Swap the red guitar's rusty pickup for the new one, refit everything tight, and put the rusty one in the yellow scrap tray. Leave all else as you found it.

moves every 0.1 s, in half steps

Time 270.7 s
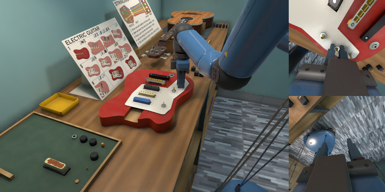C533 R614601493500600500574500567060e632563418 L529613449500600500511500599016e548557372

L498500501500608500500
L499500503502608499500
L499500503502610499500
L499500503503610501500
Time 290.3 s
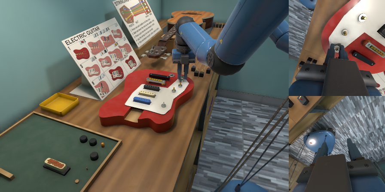C533 R614601493500600500574500567060e632563418 L533610461500600500400500503016e548551383

L502518499
L500512500
hold
hold
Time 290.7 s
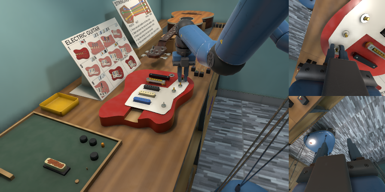C533 R614600493500600500574500567060e632563418 L533612461500600500400500503016e548551383

hold
L498502501500546500500
L498502501500592500500
L500502500500608500500
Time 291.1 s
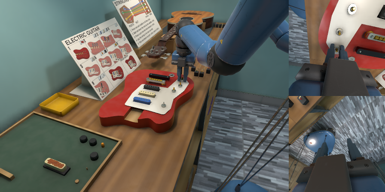C533 R614601493500600500574500567060e632563418 L533612461500600500411500546016e548551383

L500502500500610500500
L500502500500610500500
L500502500500610500500
L500502500500610500500
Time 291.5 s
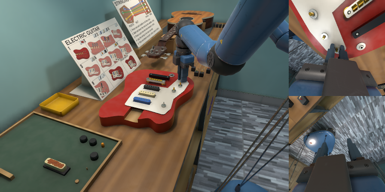C533 R614601493500600500574500567060e632563418 L533613461500600500474500597016e548551383

L500502500500610500500
L500502500500610500500
L500502500500610500500
L500502500500612500500
